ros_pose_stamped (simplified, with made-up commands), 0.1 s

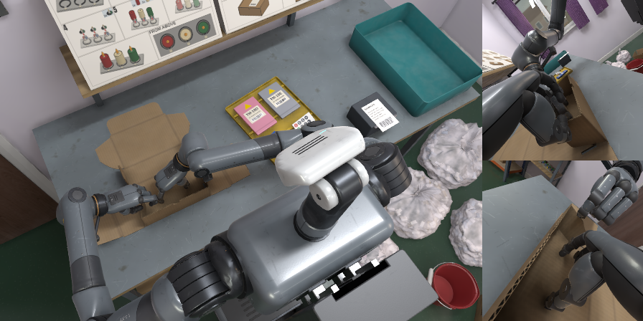R 440 163 18, 0 1 -100, 3 100 1, 51, tips 16 0 124, 28 91 126, 6 44 73, -13 41 65. L 414 253 75, -4 -44 -90, 4 90 -44, 10, tips 16 -29 105, 26 -67 109, 6 -44 75, -13 -40 67. Base. Camera -57 227 1189, 37 -24 -90, -50 -87 3
right_pose: {position: {x: 0.4395, y: 0.1629, z: 0.0182}, orientation: {x: -0.015, y: -1.000, z: -0.005, w: 0.001}}
right_gripper: {position: 0.0513}
right_thumb: {thumb_x: 0.0161, thumb_y: -0.0005, thumb_z: 0.1237}
right_index: {index_x: 0.0276, index_y: 0.0911, index_z: 0.1255}
right_middle: {middle_x: 0.0056, middle_y: 0.0436, middle_z: 0.0732}
right_ring: {ring_x: -0.0132, ring_y: 0.0409, ring_z: 0.0653}
left_pose: {position: {x: 0.4144, y: 0.2528, z: 0.0751}, orientation: {x: -0.025, y: -0.974, z: 0.224, w: 0.016}}
left_gripper: {position: 0.0104}
left_thumb: {thumb_x: 0.0163, thumb_y: -0.0285, thumb_z: 0.1052}
left_index: {index_x: 0.0258, index_y: -0.0669, index_z: 0.1092}
left_middle: {middle_x: 0.0056, middle_y: -0.0439, middle_z: 0.0748}
left_ring: {ring_x: -0.0131, ring_y: -0.0402, ring_z: 0.0670}
base: {forward: 0.0000, left: 0.0000, turn_left: 0.000}

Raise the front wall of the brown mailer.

right_pose: {position: {x: 0.4400, y: 0.1614, z: 0.0092}, orientation: {x: -0.016, y: -1.000, z: -0.003, w: 0.002}}
right_gripper: {position: 0.0520}
right_thumb: {thumb_x: 0.0163, thumb_y: -0.0004, thumb_z: 0.1238}
right_index: {index_x: 0.0275, index_y: 0.0918, index_z: 0.1254}
right_middle: {middle_x: 0.0056, middle_y: 0.0436, middle_z: 0.0724}
right_ring: {ring_x: -0.0132, ring_y: 0.0409, ring_z: 0.0654}
left_pose: {position: {x: 0.4154, y: 0.2528, z: 0.0681}, orientation: {x: -0.025, y: -0.974, z: 0.226, w: 0.018}}
left_gripper: {position: 0.0188}
left_thumb: {thumb_x: 0.0153, thumb_y: -0.0195, thumb_z: 0.1102}
left_index: {index_x: 0.0256, index_y: -0.0668, index_z: 0.1090}
left_middle: {middle_x: 0.0056, middle_y: -0.0439, middle_z: 0.0742}
left_ring: {ring_x: -0.0130, ring_y: -0.0403, ring_z: 0.0671}
